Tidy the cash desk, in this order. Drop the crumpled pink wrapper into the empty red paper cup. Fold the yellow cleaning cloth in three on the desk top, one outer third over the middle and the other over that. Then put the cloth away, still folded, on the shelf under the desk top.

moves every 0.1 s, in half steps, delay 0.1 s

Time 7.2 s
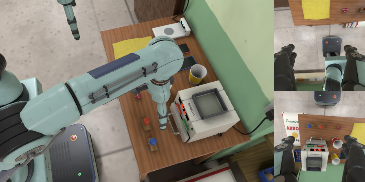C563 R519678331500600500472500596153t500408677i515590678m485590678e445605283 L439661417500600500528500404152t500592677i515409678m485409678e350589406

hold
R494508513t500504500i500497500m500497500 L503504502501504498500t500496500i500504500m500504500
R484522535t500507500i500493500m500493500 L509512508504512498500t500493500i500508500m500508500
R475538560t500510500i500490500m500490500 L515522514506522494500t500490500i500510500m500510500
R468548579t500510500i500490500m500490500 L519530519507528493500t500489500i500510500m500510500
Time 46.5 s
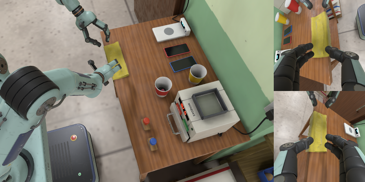C563 R469734404519566573583450524037t500470677i515529677m485529678e441613308 L456734449556575465417550475036t500530677i515471678m485471678e350626455

hold
hold
hold
R489502495503500492500t500496500i500504501m500504501 L487500501503500492500t500503500i500497500m500497500
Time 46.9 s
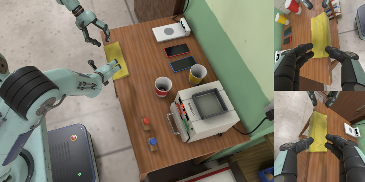C563 R469734404519566573583450525037t500470677i515529677m485529678e441613308 L456734449556575465417550475036t500530677i515471678m485471678e350626455

R476504489505500484500t500493500i500508501m500507501e451488539 L473504501505500484500t500507500i500494500m500494500
R469510485507500474500t500490500i500510500m500510500 L463512502506500476500t500510500i500491500m500491500
R474520485508500469500t500489500i500512500m500511500 L467524503508500469500t500511500i500489500m500489500
R486540489509502468500t500488500i500512500m500512500 L481540504509500468500t500511500i500489500m500489500
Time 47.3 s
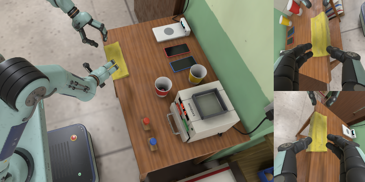C563 R465735402525561575577441523049t500463677i515535678m485535678e433612315 L452735449563570467423559477047t500536677i515466679m485466678e340630456

R495550492509502468500t500488500i500512500m500512500 L491548503509500468500t500511500i500488500m500488500e416622534
R500556496509500468500t500488500i500512500m500512500 L496552502509500468500t500512500i500488500m500488500e429630528
R502554497511500469500t500491500i500509500m500509500 L499554502508500469500t500510500i500489500m500489500e435634520
R500554496510500470500m500506500 L500554500508500469500e441640510
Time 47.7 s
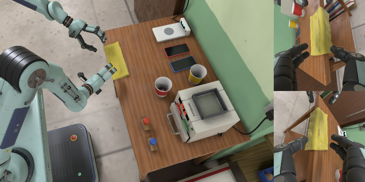C563 R464744401538549578561423519077t500449677i515549678m485549678e429623331 L449744450578555471439577482074t500549677i515453679m485453678e323654463

R500554496510500470500 L499556502510500470500e446642498
R503554499510500470500 L502554501509500472500
R510552507510502470500 L512552500509500472500e469634485
R522542517508502477500 L529542500506500476500e495610490
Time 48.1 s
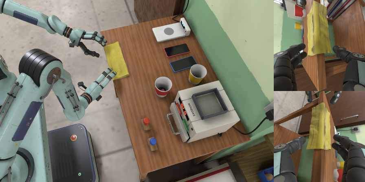C563 R465755400547535581543411513088t500444677i515554678m485554678e431642343 L449755450588539474457589487087t500555677i515446679m485446678e311684463

R538524534 L550524497e527572503
R548508548502500497500 L564508494e550536515
R546498554 L564498489e555516519
R536498552 L555498488e545512515
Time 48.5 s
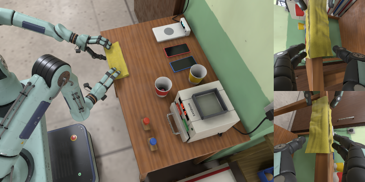C563 R472761407551526582533406509088t500444677i515554678m485554678e433654347 L459761450592530474467594490087t500555677i515446679m485446678e315701464

R528498545 L545498489e540510512
R520498532 L532500492e529510507
R511498517 L517500496e512504503
Le504502500
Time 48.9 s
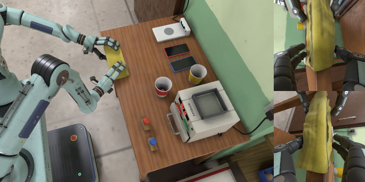C563 R479761416551526582533406509088t500444677i515554678m485554678e431655348 L469761448592530474467594490087t500555677i515446679m485446678e324703466

hold
hold
hold
R495490492t500502500i500497500m500497500 L494488498501500498500t500498500i500502500m500502500
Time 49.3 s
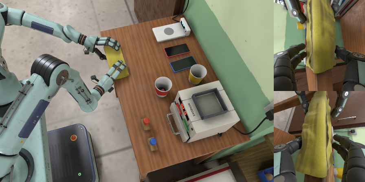C563 R479761417551526582533406509088t500444677i515554678m485554678e431655349 L470761448592530475467594490087t500555677i515446679m485446678e325704466

R489478483t500505500i500495500m500495500 L484478499t500496500i500504500m500505500
R481474474e493470493 L472474503
R475478465498498499500t500505500i500495500m500495500e493474493 L462476507t500496500i500504500m500505500
R471486457t500505500i500495500m500495500e501482491 L453486510t500495500i500505500m500505500
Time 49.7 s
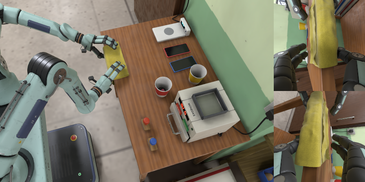C563 R476757413551526582533406510079t500448677i515550678m485550678e431651347 L465756448592530475467594490080t500552677i515449679m485450678e321701466

R468496453500500500500t500505500i500495500m500495500e504492493 L450496511m500505500
R467498467t500505500i500495500m500495500 L457498503t500495500i500505500m500505500
R470496483t500505500i500495500m500495500 L467496495t500495500i500505500m500505500
R477494492t500505500i500495500m500495500 L477494492500500500500t500495500i500505500m500505500
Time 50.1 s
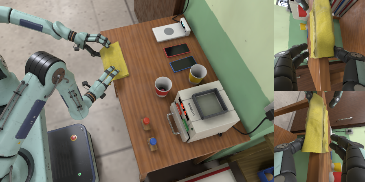C563 R469755405551527582533406510068t500454677i515545678m485545678e431648346 L456755450592530475467594491070t500547677i515454679m485455678e312697463

R480494494t500505500i500495500m500495500 L480492494t500495500i500505500m500505500
R482492495t500505500i500495500m500495500 L482492495t500495500i500506500m500505500
R482494495t500505500i500495500m500495500 L483492494t500494500i500506500m500505500
R482494495t500505500i500495500m500494500 L483494494t500494500i500506500m500506500
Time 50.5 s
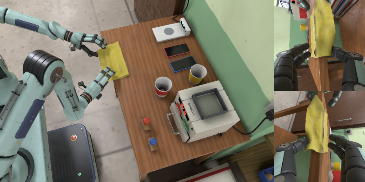C563 R465754403551527582533406510057t500460677i515539678m485539678e429647346 L451754448592530475467594490058t500541677i515460679m485461678e307695461

R482492495t500506500i500494500m500494500 L482494495t500494499i500506499m500506499
R486494496t500506500i500494500m500494500 L484494495t500494499i500506499m500506499e487490494
R491498496t500506500i500494500m500494500 L488496497t500494500i500506500m500506500e489492495
R492498497t500506500i500494500m500494500 L492498497i500505500e491494496
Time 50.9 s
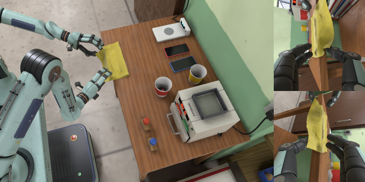C563 R461753402551527582533406510044t500466677i515532678m485532678e428645346 L448752447592530475467594491044t500534676i515467678m485467678e304693459

R489498498t500506500i500494500m500494500 L492500497t500496500i500505500m500504500e495498497
R489498498t500506500i500494500m500494500 L491500496t500495500i500505500m500505500e495496497
R492500497t500506500i500494500m500494500 L491498496t500495500i500505500m500505500e493498496
R495500497t500506500i500494500m500494500 L494498498t500495500i500505500m500505500e495500497
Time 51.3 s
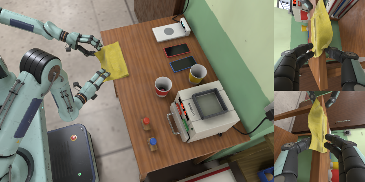C563 R459752402551527582533406510030t500474677i515526678m485525678e428645346 L446752447592530475467594490033t500528677i515472678m485472678e303692458

R495502497t500506500i500494500m500494500 L496502500t500495500i500505500m500505500e497502498
R496502500t500506500i500494500m500494500 L497502498t500495500i500505500m500505500e497502498
R496504500t500506500i500494500m500494500 L497502498t500495500i500505500m500505500e497502498
R497502498t500506500i500494500m500494500 L497502498t500495500i500505500m500505500e497502498
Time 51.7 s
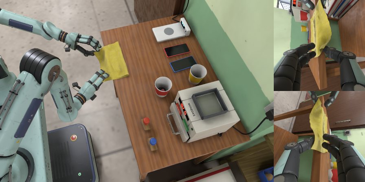C563 R458753402551527582533406510016t500481677i515519678m485519678e427645347 L445752446592530475467594491021t500522677i515478678m485478678e301693458

R497502498t500506500i500494500m500494500 L497502498t500495500i500505500m500505500e497502498
R497502498t500506500i500494500m500494500 L497504498t500495500i500505500m500505500e498500499
R496504500t500506500i500494500m500494500 L496504500t500495500i500505500m500505500e498500499
R496502500t500506500i500494500m500494500 L496502500t500495500i500505500m500505500e497500498
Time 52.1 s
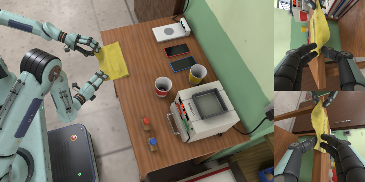C563 R458753401551527582533406510002t500488677i515512679m485512679e427646347 L444753446592530475467594491010t500516677i515484678m485484678e301693457

R497502498t500506500i500494500m500494500 L496502500t500495500i500505500m500505500e497500498
R497502498t500506499i500494499m500494499 L497500498t500495500i500505500m500505500e497500498
R497502498t500506498i500495498m500495498 L497502498t500495500i500505500m500505500e497502498
Rt500515493i500488495m500488495 L498500499t500495500i500506500m500505500e500498500
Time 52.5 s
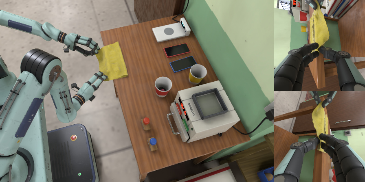C563 R457754401551527582533406510000t500492678i515508679m485508679e427647347 L443754446592530475467594490000t500510677i515489678m485489678e300693457

R500498500t500522488i500482491m500482491 L500498500t500495500i500506500m500506500
R500496500t500524486i500481490m500480490 L500496500i500506500m500506500
Rt500523487i500481491 Lt500494497i500506497m500505498
L500498500t500484492i500513493m500512494
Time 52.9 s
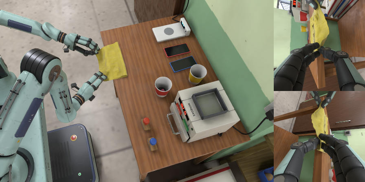C563 R457753401551527582533406510000t500493677i515507678m485506678e427646347 L443753446592530475467594491000t500509678i515492680m485493680e300693457

Lt500476487i500520490m500518491
Lt500475487i500521490m500518491
hold
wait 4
R503478499498500511500 L502478501498500511500
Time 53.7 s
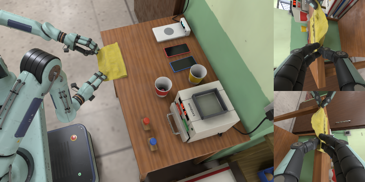C563 R456753401551527582533406510000t500494677i515507678m485506678e427646347 L443753446592530475467594491000t500507677i515493679m485495678e300692457

R507460500494500520500 L503460502494500520500
R512452500493500526500 L511452502493500526500
R516458501491500528500e494414446 L516456505490500530500
R524462506492500531500 L523462508491500532500e583362511
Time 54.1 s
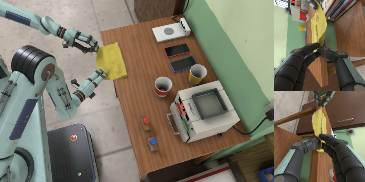C563 R458747401547535581544411513000t500494677i515507678m485506678e427634341 L444747446588540474456589487000t500506677i515493679m485495678e306675460

R529468507490500534500 L531468508491500532500
R535474508490500534500 L537476510491500532500
R540482512488500533500 L540482512491500532500e614396490
R540488512489500531500 L542486513491500532500e610418485
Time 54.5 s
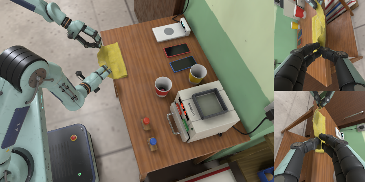C563 R463740403537550578563424518000t500494677i515506678m485506678e429620328 L450741448577557470437575481000t500506677i515493679m485495678e326647462

R538492511489500531500 L540490512492500531500e605436482
R538498508490498530500 L538494511492500531500e599452483
R538502508492498531500 L538500511492500531500e592470486
R537508510492500531500 L537508512493500529500e586486492
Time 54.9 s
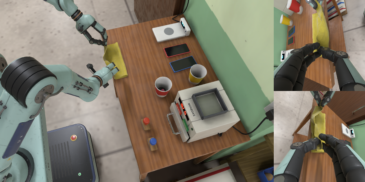C563 R471739405525562574578442523000t500494677i515506678m485506678e439617316 L458739450562571466422558477000t500506677i515492679m485495678e348633458

R534512510491500528500 L534512510493500526500e580498495
R528516509491498525500 L530516510494500524500e573504495
R527518506493498522500 L526518507495500523500
R524520506496500521500 L524518506496500521500
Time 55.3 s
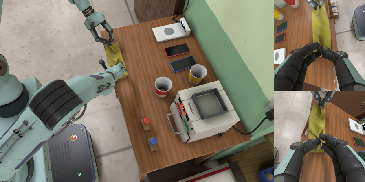C563 R478742407511571570588460526000t500494676i515506678m485506678e456624303 L465741453547579461412540474000t500506677i515492679m485496678e365632457

R522518507497500519500 L523516505494498520500
R515512503496500514500 L516512505496498514500
R507504500498500506500 L506506502
hold
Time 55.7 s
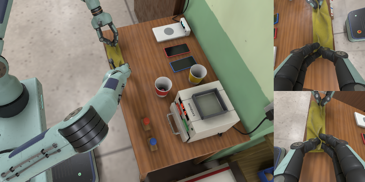C563 R483745408502574567592473527000t500494676i515506678m485506678e469638293 L469745454536583458408526472000t500506677i515492679m485496678e376635457

hold
hold
hold
R502498501t500517490i500487493m500487493 L503500499t500483490i500516492m500512493
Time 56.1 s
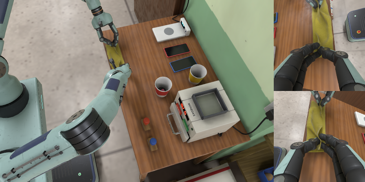C563 R483745408501574567593474527000t500494676i515506678m485506678e470639293 L469745454536584459407526472000t500506677i515492679m485496678e377635457

R504498500t500498497i500504498m500504498 L504500500t500502497i500498497m500495498
R504500500t500481500i500518500m500521500e511514490 L506500502t500519500i500483499m500482500
R506500502t500473501i500519500m500521500e512516489 L508498503t500526501i500482499m500474501
R515500503502500501500t500473502i500524501m500524501e511516490 L517498504t500526502i500477501m500476502
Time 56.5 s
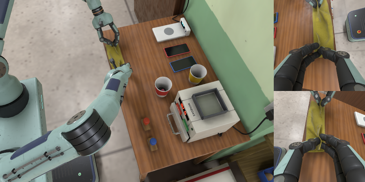C563 R483745409501574567593474527000t500490675i515510677m485511677e471640292 L470745454536584459407526472000t500509675i515489677m485492676e377635457

R523500505t500486500i500515500m500513500e513522492 L524500506i500486501m500485501
R530500510t500495500i500508500m500507500 L528500509t500506500
R534498510 L532500509t500501500
R532498509500500500500 L532498509i500499500
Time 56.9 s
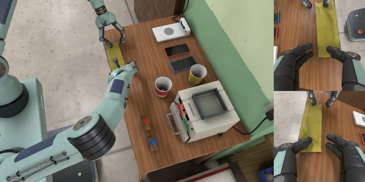C563 R488745410501574568593474527044t500466676i515532678m485532678e474644290 L474745456536584459407526473044t500534677i515468678m485468678e381638457

R532498509 L532498509
R531488508 L531488508
R526478507 L526478507
R516460505 L517460504
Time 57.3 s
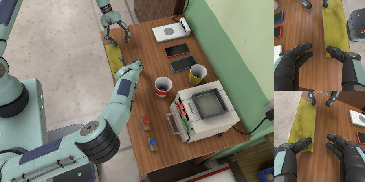C563 R495744412501574567593474527045t500465677i515532678m485533678e476650289 L481744458536584459407526473044t500534677i515467678m485468678e386641457

R508450503 L508450503
R503462499 L502464501
hold
L501500498
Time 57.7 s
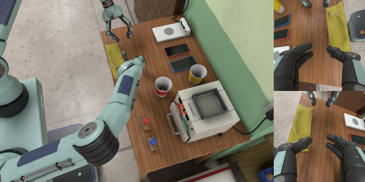C563 R497736412501574568593474527045t500465677i515532678m485533678e476647287 L484736458536584459408526472044t500534677i515467678m485467678e386637455

L501500498500502500500
hold
L500500500
hold
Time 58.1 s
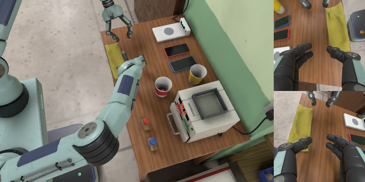C563 R497736413501574568593474527045t500465677i515532678m485533678e476647287 L484735458536584459407526473044t500534677i515467678m485467678e387637455

hold
Re495490508
Re490482512
hold
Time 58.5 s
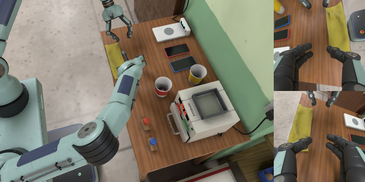C563 R497736412501574568593474527045t500465677i515532678m485533678e475647288 L484736458536584459407526473044t500534677i515467678m485467678e387637455

Re491486511
R500500500498500499500
R496498502497496493500 L498498496505502496500
R492498502494492487500 L494498494512506493500
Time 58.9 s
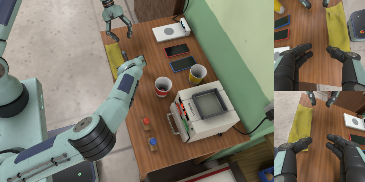C563 R497736413501574567593474527045t500465677i515532678m485533678e473644290 L484736458536584459407526473044t500534677i515467678m485467678e387637455

R487498501490488479500 L490498489517510489500
R483498504486486474500 L489496488519512486500
R481498504485484471500 L486498489520512487500
R483496504485484471500 L486498489521512485500
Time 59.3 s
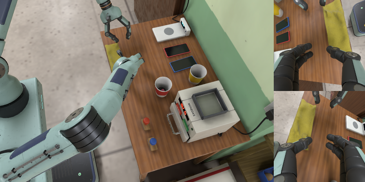C563 R495736413506578563586464537045t500465677i515532678m485533678e468637296 L482735456540585465408536483044t500534677i515467678m485467678e382633453

R483498501484484470500 L488498485521512485500
R483496504485484469500 L487498487521512485500
R481496504486484470500 L488498490521512485500
R483498504485484471500 L488500490521512485500
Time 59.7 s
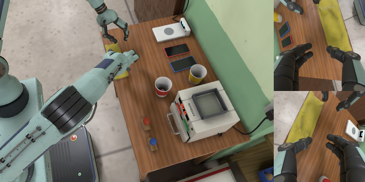C563 R491735414516582556571451551045t500465677i515532678m485533678e457628306 L480735454546585475412547497044t500534677i515467678m485467678e377627451

R484500502485484471500 L489500488521512485500
R484504502485486471500 L489504488520512487500
R484510502488488478500 L488512490517510489500
R483520501491492485500 L488522490513508492500
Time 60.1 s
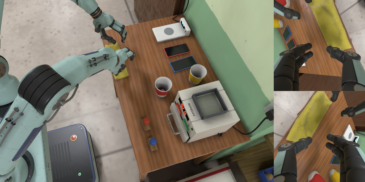C563 R488736414527582550553444564045t500465677i515532678m485533678e443621317 L478735452553583484418555513044t500534677i515467678m485467678e372623450

R489532498495496490500 L490532493
R493536500 L493536496
R496532500 L496532500
R497524498 L498522499
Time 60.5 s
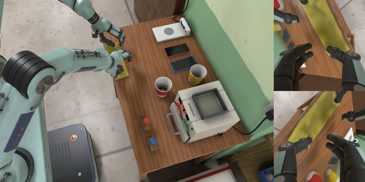C563 R486741414532582548545442568045t500466677i515532678m485533678e434621326 L475742451556582487420557519044t500534677i515467678m485467678e371625451

R484510495 L486510496
R472504491 L472502491
R463500490 L464500489
R463500488 L463502488
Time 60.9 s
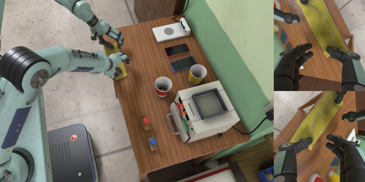C563 R483744413532582548545442568043t500467676i515532678m485533678e428621330 L473744450556582487420557519043t500533677i515467678m485467678e370626452

R472500491 L474500493t500502500
R486498496 L485498497
R496486500 L497486498
R498472499 L497472498t500502500
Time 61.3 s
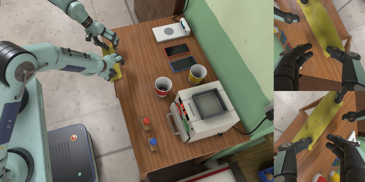C563 R477744411532582548545442568044t500466676i515532678m485533678e421619332 L467744448556582487420557519044t500533676i515467678m485467678e366624452

R489468491506500499500 L487466499499500494500t500501500
R479472484511502498500 L477470499495498490500t500499500
R471486481517502496500e415490528 L467486503491498485500t500499500
R473496480518504495500e412504536 L465496503491498485500
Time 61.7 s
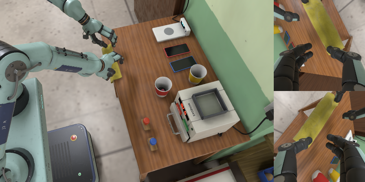C563 R475738409533580551545440566044t500466677i515532678m485533678e415615331 L464738448559580486422560518045t500535676i515467678m485467678e359622451

R476502475519504493500 L464502500492498483500
R473500475522504493500 L463504498490498482500e412556529
R470504473522504493500 L460504500490498479500e404568526
R469506475523504491500 L458506502488498478500e398578522
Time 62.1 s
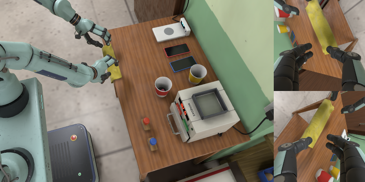C563 R469738405537570561544429555045t500466677i515532678m485533678e398616338 L457738448568571482430570512044t500534676i515467678m485467678e341631457

R470512476524504492500 L461512501488498478500
R475524479527504491500 L468522501486498477500
R483534482527504491500 L477532502487496475500
R492542487527504491500e516576549 L485540505487496475500e428634508
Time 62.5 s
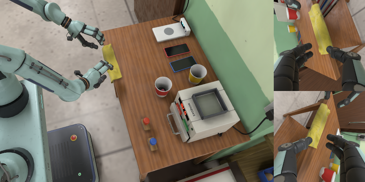C563 R463740400543556571541418540045t500466677i515532678m485533678e390623344 L449740448579558478442581505044t500534676i515467678m485467678e321650461

R498548492527504491500e529586550 L493546503489498476500e446632503
R502552494527504491500e548590543 L499550502488498478500e456636495
R502552497526504493500e565588532 L501550503488496478500e458638487
R506544502523502494500 L507542500490496479500e473622483
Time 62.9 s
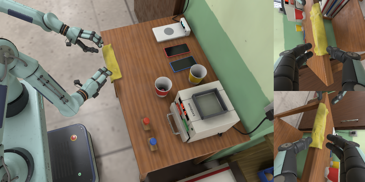C563 R462748398549538578536409522045t500466677i515532678m485533678e396640354 L447749449588541476457590496044t500534676i515467678m485467678e308678462

R517532511518502495500 L520530499493498486500e498586492
R525520521 L532518499497500493500e521550504
R530508527504500500500 L539506499
R527500525 L534500498
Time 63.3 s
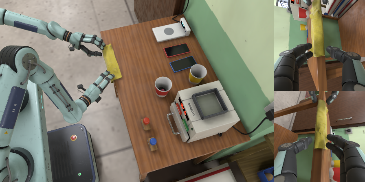C563 R466755401551527581533406510045t500466677i515532678m485533678e404653358 L451755449592530475467594490044t500534676i515467678m485467678e306698460

R516500513 L520498499
hold
hold
hold
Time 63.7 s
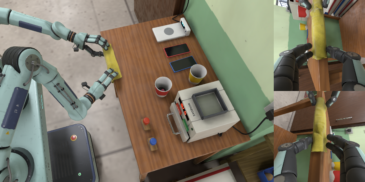C563 R469755404551526582533406509045t500466677i515532678m485533678e406653358 L456755449592530475467594490044t500534676i515467678m485467678e310699462

R498498499t500501500m500499500 L498498499t500499500i500502500m500501500
R496496500498498499500t500505500i500496500m500496500 L497496498498500499500t500496500i500505500m500505500
R494494498m500495500 L496496500t500495500i500506500
R497496498500500500500t500505500i500496500m500495500 L497496498i500506500m500505500
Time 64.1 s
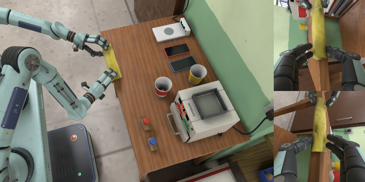C563 R469755404551526582533406510043t500467677i515532678m485532678e406653357 L455755449592530475467594490042t500533676i515469678m485468678e310699461

R498496499t500505500i500496500m500495500 L498496499t500495500i500506500m500505500
R498496499t500505500i500496500m500495500 L498496499t500495500i500506500m500505500
R498494499t500505500i500496500m500495500 L498496499i500506500m500505500
R498494499t500505500i500496500m500495500 L497494498t500496500i500506500m500505500
